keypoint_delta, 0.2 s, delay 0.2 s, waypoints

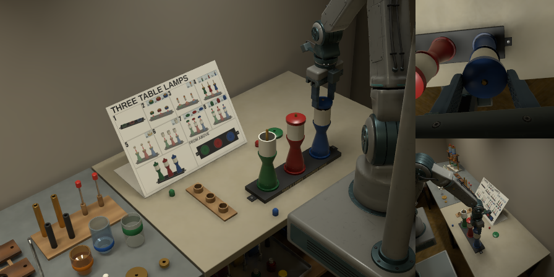R 284 899 1448, -1 100 -1, 79 1 61, 58. Base. Camera 1899, -4 57 82, 100 7 0

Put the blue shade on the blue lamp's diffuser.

R500510500488500491512500509 B500500500
